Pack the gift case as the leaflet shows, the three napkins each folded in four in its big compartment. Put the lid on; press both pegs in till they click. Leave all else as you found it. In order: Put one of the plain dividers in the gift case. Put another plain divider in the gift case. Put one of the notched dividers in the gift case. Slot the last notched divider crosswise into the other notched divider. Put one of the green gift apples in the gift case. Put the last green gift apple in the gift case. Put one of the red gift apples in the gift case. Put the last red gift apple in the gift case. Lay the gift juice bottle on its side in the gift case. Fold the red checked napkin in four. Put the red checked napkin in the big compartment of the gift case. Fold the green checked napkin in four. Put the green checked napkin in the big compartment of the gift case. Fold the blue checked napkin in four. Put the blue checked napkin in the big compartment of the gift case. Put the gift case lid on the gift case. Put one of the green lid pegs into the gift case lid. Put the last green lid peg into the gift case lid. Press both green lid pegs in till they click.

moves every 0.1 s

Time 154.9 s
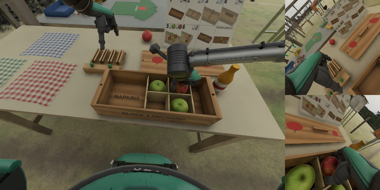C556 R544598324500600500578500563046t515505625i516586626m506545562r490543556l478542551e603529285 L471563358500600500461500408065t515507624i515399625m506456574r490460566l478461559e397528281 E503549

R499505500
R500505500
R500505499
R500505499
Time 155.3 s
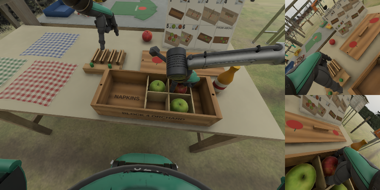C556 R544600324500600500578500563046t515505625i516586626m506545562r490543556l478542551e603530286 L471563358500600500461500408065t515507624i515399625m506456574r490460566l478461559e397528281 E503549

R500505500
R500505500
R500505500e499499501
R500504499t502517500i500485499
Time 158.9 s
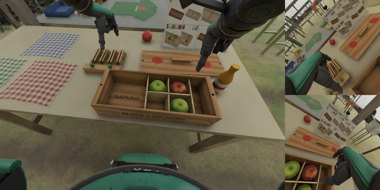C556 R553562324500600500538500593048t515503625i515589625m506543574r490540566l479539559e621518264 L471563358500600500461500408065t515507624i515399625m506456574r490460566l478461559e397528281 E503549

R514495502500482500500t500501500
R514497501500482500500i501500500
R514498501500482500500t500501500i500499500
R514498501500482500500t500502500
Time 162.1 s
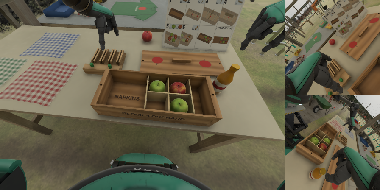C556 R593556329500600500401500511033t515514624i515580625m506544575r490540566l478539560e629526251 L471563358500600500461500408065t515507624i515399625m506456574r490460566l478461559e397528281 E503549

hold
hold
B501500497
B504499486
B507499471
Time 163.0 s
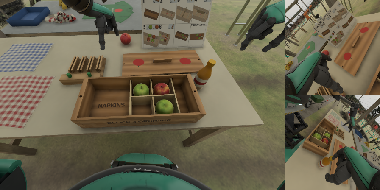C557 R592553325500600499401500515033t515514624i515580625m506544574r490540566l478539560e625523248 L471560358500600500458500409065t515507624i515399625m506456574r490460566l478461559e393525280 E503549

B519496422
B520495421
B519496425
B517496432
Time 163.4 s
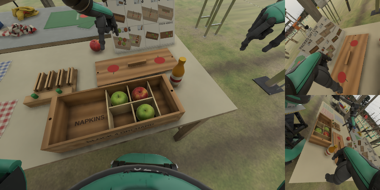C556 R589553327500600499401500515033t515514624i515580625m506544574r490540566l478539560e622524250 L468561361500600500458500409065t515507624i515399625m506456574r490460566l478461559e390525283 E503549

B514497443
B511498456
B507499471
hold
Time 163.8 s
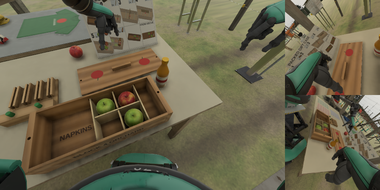C557 R588552327500600499401500513033t515514624i515580625m506544574r490540566l478539560e622522249 L466559359500600500460500409065t515507624i515399625m506456574r490460566l478461559e390524282 E503549

hold
hold
hold
hold
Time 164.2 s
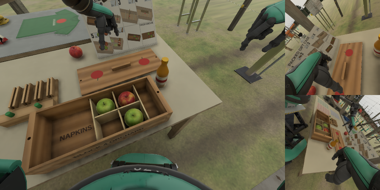C557 R588552328500600500401500513033t515514624i515580625m506544574r490540566l478539560e623522249 L466559358500600500460500408065t515507624i515399625m506456574r490460566l478461559e391524283 E503549

hold
L495500501500498500500
L489501503500496500500
L478503506500493500500
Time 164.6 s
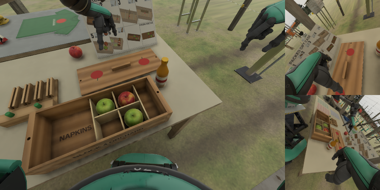C557 R588552328500600499401500513033t515514624i515580625m506544574r490540566l478539560e623522249 L463560359500600500463500407065t515507624i515399625m506456574r490460566l478461559e390524282 E503549

L470504509500490500500
L461506511500487500500
L456506513500485500500
L453507514500484500500
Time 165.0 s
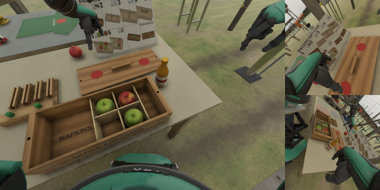C557 R588552328500600499401500513033t515514624i515580625m506544574r490540566l478539560e623522249 L447562364500600500481500402065t515507624i515399625m506456574r490460566l478461559e386526278 E503549

L453507514500484500500e491500488
L453507514500483501500
L453506514500483501500
L454508515500484501500t500496501i500505501r500500499
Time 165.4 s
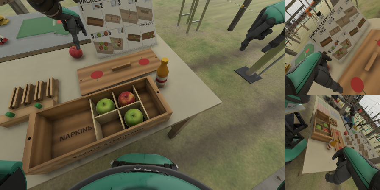C557 R588552328500600499401500513033t515514624i515580625m506544574r490540566l478539560e623522249 L428565370500600499504499400065t515507625i515399625m506456574r490460566l478461559e384526274 E503549

L455508517501486500500t500499500i500502500r499500500
L458509520501489500500t500497501i500503501
L461511524500492500500t500501499i500499499
L465513529500495501500t500499500i500503500
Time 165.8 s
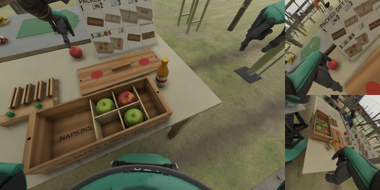C557 R588552328500600500401500513033t515514624i515580625m506544574r490540566l478539560e623522249 L412569379501600499518499402060t515505625i515403626m506456574r489460566l478461559e384528275 E503549

L469515533t500494501i500508501m500500498r501500498l501500499e514502519
L471516535t500500499i500497499m500500501r501500500l501500500e518502522
L472516535t500498500i500494499m500501500
L476516531t500503499i500489498m500500501r500500501l500500501
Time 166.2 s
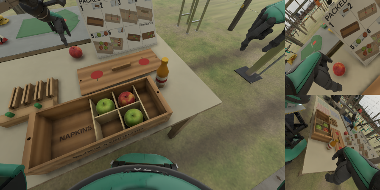C557 R588552328500600500401500513033t515514624i515580625m506544574r490540566l478539560e623522249 L400576392500600499519499402056t515502625i515406627m506457574r490460566l479461559e391529283 E503549

L480518526t500499500i500494498
L487517519t500493501i500503501m500500499r500500499l500500499
L492516513t500501500i500499499m500500501r499500500l501500500
L496512508t500498501i500499500m500500499
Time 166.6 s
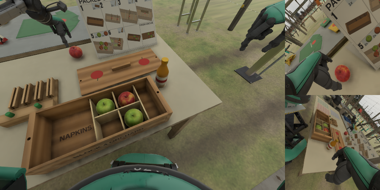C557 R588552328500600499401500513033t515514624i515580625m506544574r490540566l478539560e623522249 L395583399500600499519499402055t515501625i515405626m506457574r490460566l479461559e399532290 E503549

L498507504t500505499i500495498m500500501r500500501l500500501
L500503502i500498499
L500501500i500500499
Li500498499
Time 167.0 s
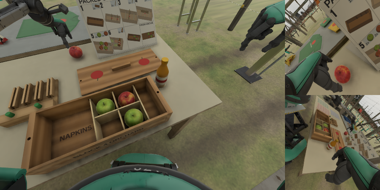C557 R588552328500600499401500513033t515514624i515580625m506544574r490540566l478539560e623522249 L395584400500600500519500402058t515504624i515406627m506457575r490460566l479461560e401534292 E503549

hold
hold
L500503500
L500507500
L500513500
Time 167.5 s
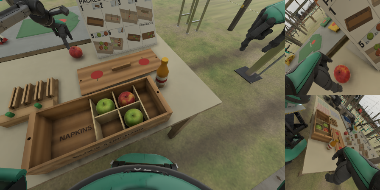C557 R588552328500600499401500513033t515514624i515580625m506544574r490540566l478539560e623522249 L395586400500600500519500402058t515505624i515407627m506457575r490460566l479461560e401534292 E503549

L500516500
L501519500
L501519500
L501515501
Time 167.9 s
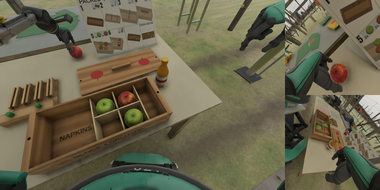C557 R588552328500600499401500513033t515514624i515580625m506544574r490540566l478539560e623522249 L395593400500600500519500402058t515505624i515407627m506457575r490460566l479461560e402537292 E503549

L500510500
L500504500
hold
L500500500
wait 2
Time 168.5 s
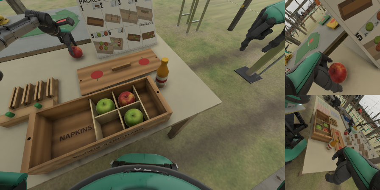C557 R588552328500600499401500513033t515514624i515580625m506544574r490540566l478539560e623522249 L395595400500600500519500402058t515505624i515407627m506457575r490460566l479461560e403538292 E503549

L500500500
L500502500
L500504500
L500505499
L500506499
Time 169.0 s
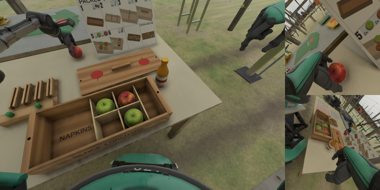C557 R588552328500600499401500513033t515514624i515580625m506544574r490540566l478539560e623522249 L395597400500600500519500402058t515505624i515407627m506457575r490460566l479461560e403539292 E503549

L500506499
L500506500
L500505500
L500505500
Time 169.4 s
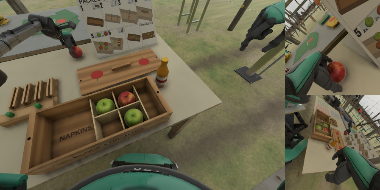C557 R588552328500600499401500513033t515514624i515580625m506544574r490540566l478539560e623522249 L395599400500600500519500402058t515505624i515407627m506457575r490460566l479461560e403540293 E503549

L500505500
L500504500
hold
L500499499
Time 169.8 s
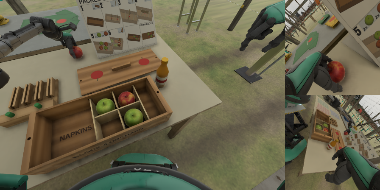C557 R588552328500600500401500513033t515514624i515580625m506544574r490540566l478539560e623522249 L395600400500600500519500402058t515505624i515407627m506457574r490460566l479461560e404541293 E503549

hold
hold
L500500500
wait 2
Lt500494500i500497498
Lt500488500i500502498
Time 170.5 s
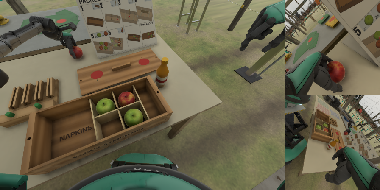C557 R588552328500600499401500513033t515514624i515580625m506544574r490540566l478539560e623522249 L395600400500600500519500402056t515503624i515407627m506457575r490460566l479461560e404541293 E503549

Lt500488500i500503498
Lt500495500i500503498
Lt500501500i500506499
Li500505500
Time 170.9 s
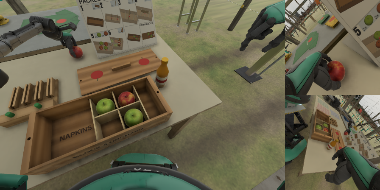C557 R588552328500600499401500513033t515514624i515580625m506544574r490540566l478539560e623522249 L395600400500600500519500402046t515494624i515411625m506457575r490460566l479461560e404541293 E503549

Lt500499500i500502500
Lt500490500i500506500m500500498r500500499l500500499
Lt500483499i501512500m500500497r500500497l501500497
Lt500481499i501517500m500500497
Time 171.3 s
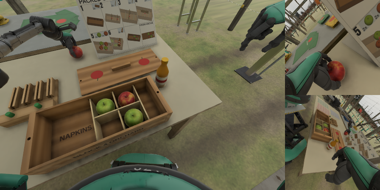C557 R588552328500600499401500513033t515514624i515580625m506544574r490540566l478539560e623522249 L395600400500600500519500402043t515493624i515413625m506457572r490460564l479461558e404541293 E503549

Lm500500497r500500497l501499497
Lt501481499i501519499m500500497r500500497l501500497
Lm500500497r500500497l500500498
Lm500500497r500500497l500500498
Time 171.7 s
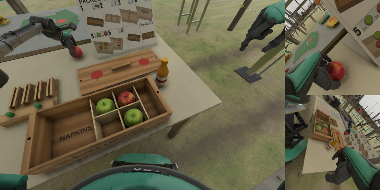C557 R588552328500600499401500513033t515514624i515580625m506544574r490540566l478539560e623522249 L395600400500600500519500402042t515492624i515414626m506456568r490460561l479461555e404541293 E503549

hold
Lm500500497r500499497l500499498
hold
Lm500500497l500499498
Lm500499498r499499499
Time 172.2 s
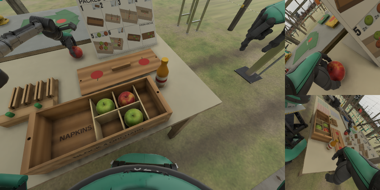C557 R588552328500600499401500513033t515514624i515580625m506544574r490540566l478539560e623522249 L395600400500600500519500402042t515492625i515414626m506456564r490459558l479459552e404541293 E503549

hold
L500498500
L500496500m500499499r500499499l500499499
L500492500
L500489500
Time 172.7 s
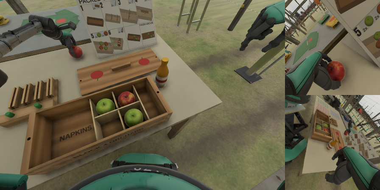C557 R588552328500600499401500513033t515514624i515580625m506544574r490540566l478539560e623522249 L395599400500600500519500402043t515492625i515414626m506455563r490458556l478458551e403540292 E503549

L500487500
L500487500
L500489500
L500493499
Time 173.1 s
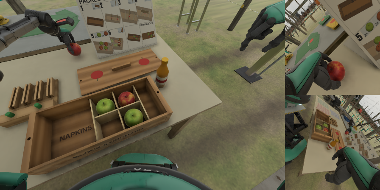C557 R588552328500600499401500513033t515514624i515580625m506544574r490540566l478539560e623522249 L395595400500600500519500402043t515492625i515414626m506455563r490458556l478458551e403538292 E503549

L500496499
hold
hold
hold
L501496498
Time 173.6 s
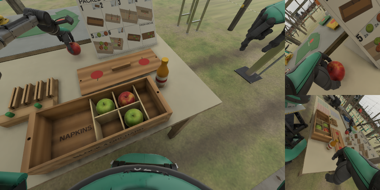C557 R588552328500600499401500513033t515514624i515580625m506544574r490540566l478539560e623522249 L395594400500600500519500402043t515492625i515414626m506455563r490458556l478458551e402538292 E503549

L502493496
L504486492
L505480489
L507473485
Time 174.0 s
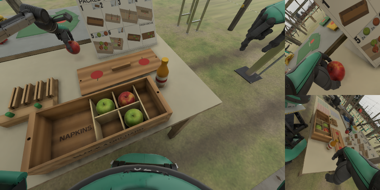C557 R588552328500600499401500513033t515514624i515580625m506544574r490540566l478539560e623522249 L396589397500600500519500402043t515492625i515414626m506455563r490458556l478458551e398536289 E503549

L509471483
L511473480500503499500
L513477477500506499500
L515484474500511499500
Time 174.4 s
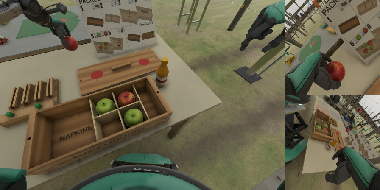C557 R588552328500600499401500513033t515514624i515580625m506544574r490540566l478539560e623522249 L400579390500600500516500401043t515492625i515414626m506455563r490458556l478458551e389533282 E503549

L517488471500514500500e480494476
L519492469499517500500
L520493468499518499500
L521493468499519499500
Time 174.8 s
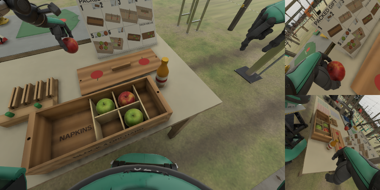C557 R588552328500600499401500513033t515514624i515580625m506544574r490540566l478539560e623522249 L407575378500600500494500400043t515492625i515414626m506455563r490458556l478458551e382531272 E503549

L521494468500519499500
L521494468500519499500
L520494467499518499500
L520494467499518500500
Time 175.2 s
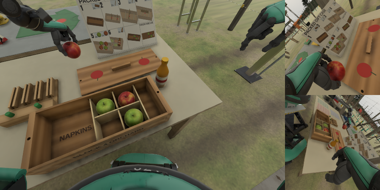C557 R588552328500600499401500513033t515514624i515580625m506544574r490540566l478539560e623522249 L415573365500600501470501405043t515492625i515414626m506455563r490458556l478458551e377531263 E503549

L520494468500519499500
L520494468500519499500
L520494468500519499500
L521494468499518500500
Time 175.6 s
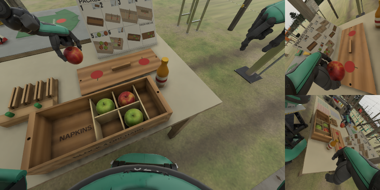C557 R588552328500600499401500513033t515514624i515580625m506544574r490540566l478539560e623522249 L423571352500600501447501415043t515492625i515414626m506455563r490458556l478458551e374531256 E503549

L521494468499518500500
L520494468499518499500
L520494468500519499500
L520495469500519499500
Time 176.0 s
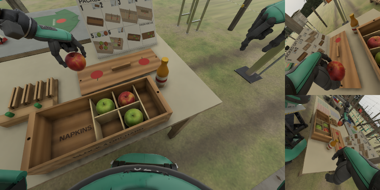C557 R588552328500600499401500513033t515514624i515580625m506544574r490540566l478539560e623522249 L431569339500600501427501431043t515492625i515414626m506455563r490458556l478458551e372530251 E503549

L520496469499519499500
L519497470499518499500
L520498470500518500500
L520499470500518500500
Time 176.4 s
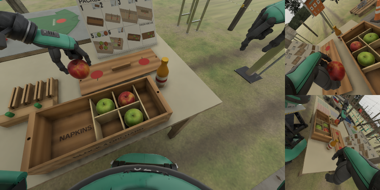C557 R588552328500600499401500513033t515514624i515580625m506544574r490540566l478539560e623522249 L439568327500600501412501452043t515492625i515414626m506455563r490458556l478458551e372530248 E503549

L520499469499518500500
L519499470499518499500
L519500470500518500500
L519500470500518500500
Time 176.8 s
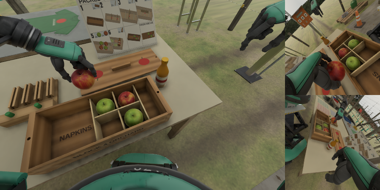C557 R588552328500600499401500513033t515514624i515580625m506544574r490540566l478539560e623522249 L447569315500600501403500475043t515492625i515414626m506455563r490458556l478458551e371529247 E503549

L519499470500518500500
L519499470499518499500
L520500470499518499500
L520500470499518500500
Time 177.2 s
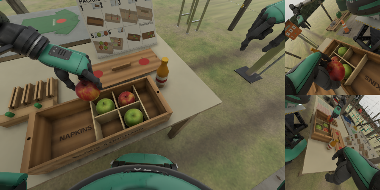C557 R588552328500600499401500513033t515514624i515580625m506544574r490540566l478539560e623522249 L455569303501600501400501500043t515492625i515414626m506455563r490458556l478458551e372530248 E503549

L520500470500518500500
L519499471500518500500e502498511
L518500471500518500500e503497512
L516502474500515500500
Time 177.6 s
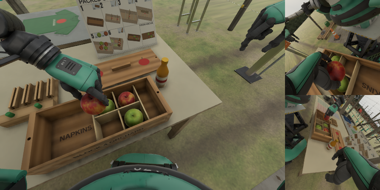C557 R588552328500600500401500513033t515514624i515580625m506544574r490540566l478539560e623522249 L462569291500600501403500525043t515492625i515414626m506455563r490458556l478458551e373529252 E503549

L514505477499512499500
L511508483499508499500
L508511488500505500500
L505513492
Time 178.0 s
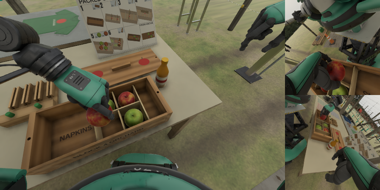C557 R588552328500600499401500513033t515514624i515580625m506544574r490540566l478539560e623522249 L467573284500600500407500537043t515492625i515414626m506455563r490458556l478458551e374530255 E503549

L502511495500501500500
L501508497
L501505498
hold
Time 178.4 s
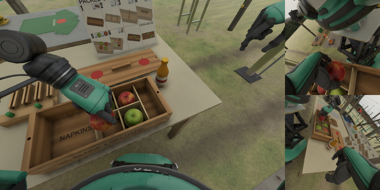C557 R588552328500600499401500513033t515514624i515580625m506544574r490540566l478539560e623522249 L468576283500600500408500538043t515492625i515414626m506455563r490458556l478458551e374531255 E503549

hold
hold
L500501500
L500504500
L500507500
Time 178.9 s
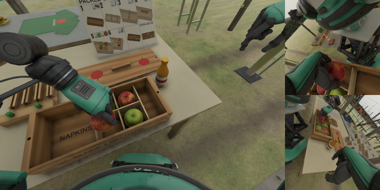C557 R588552328500600499401500513033t515514624i515580625m506544574r490540566l478539560e623522249 L468578282500600500408500538043t515492625i515414626m506455563r490458556l478458551e374531255 E503549

L500509500
L500511500
L500511499
L500511499
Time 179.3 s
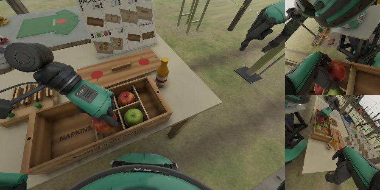C557 R588552328500600499401500513033t515514624i515580625m506544574r490540566l478539560e623522249 L468582282500600500408500538043t515492625i515414626m506455563r490458556l478458551e374532255 E503549

L500510499
L500508500
L500506500
hold
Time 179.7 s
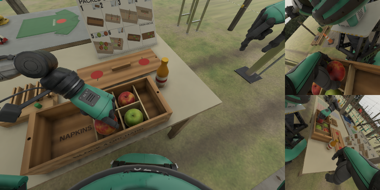C557 R588552328500600499401500513033t515514624i515580625m506544574r490540566l478539560e623522249 L468586282500600500408500538043t515492625i515414626m506455563r490458556l478458551e374533255 E503549

hold
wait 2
L500501500
L500503500
L500504500
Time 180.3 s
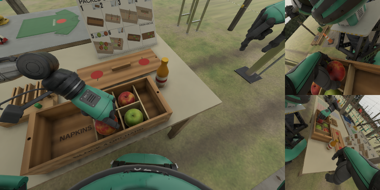C557 R588552328500600499401500513033t515514624i515580625m506544574r490540566l478539560e623522249 L468587282500600500408500538043t515492625i515414626m506455563r490458556l478458551e374534255 E503549

L500504499
L500505499
L500505499
L500505500
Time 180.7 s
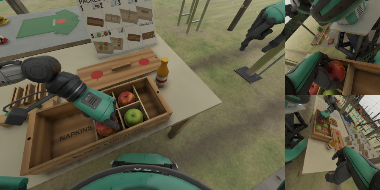C557 R588552328500600499401500513033t515514624i515580625m506544574r490540566l478539560e623522249 L468589282500600500408500538043t515492625i515414626m506455563r490458556l478458551e374534255 E503549

L500505500
L500505500
L500505500
L500505499
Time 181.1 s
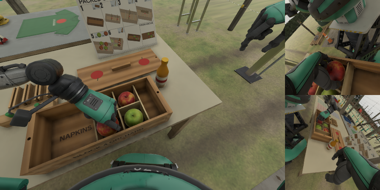C557 R588552328500600499401500513033t515514624i515580625m506544574r490540566l478539560e623522249 L468591282500600500408500538043t515492625i515414626m506455563r490458556l478458551e374535255 E503549

L500505499
L500505500
L500505500
L500505500
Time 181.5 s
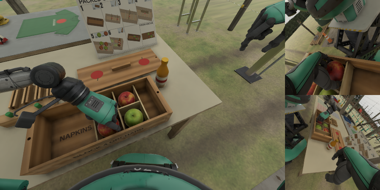C557 R588552328500600499401500513033t515514624i515580625m506544574r490540566l478539560e623522249 L468594282500600500408500538043t515492625i515414626m506455563r490458556l478458551e374535255 E503549

L500505499
L500505500
L500505500
L500505500
